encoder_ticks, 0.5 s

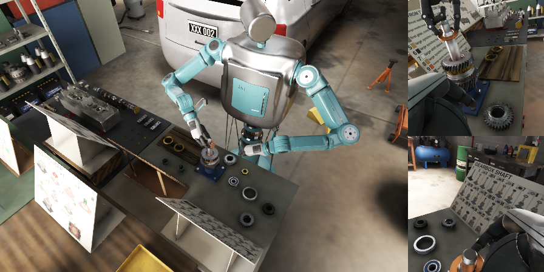R joints 55 38 -53 111 68 -61 40, 456 -40 232, -25 46 -85, 88 48 0, 20, tips 16 22 124, 16 70 125, 6 44 70. L joints 31 54 -48 121 79 -55 4, 333 121 132, -35 -30 -89, -64 77 0, 59, tips 15 5 125, 15 -95 127, 6 -44 74. Torso joints 347. Base. Camera 1075 396 1105, -54 -40 -74, -56 83 -4
2674,2478,1443,3311,2817,1352,2505,20,16,22,124,16,70,125,6,44,70,2403,2667,1501,3422,2952,1428,2090,59,15,5,125,15,-95,127,6,-44,74,347,0,0,2048

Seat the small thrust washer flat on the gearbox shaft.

2674,2476,1442,3308,2816,1353,2503,32,15,15,125,15,78,125,6,44,74,2403,2667,1501,3422,2952,1428,2090,59,15,5,125,15,-98,125,6,-44,74,347,0,0,2048
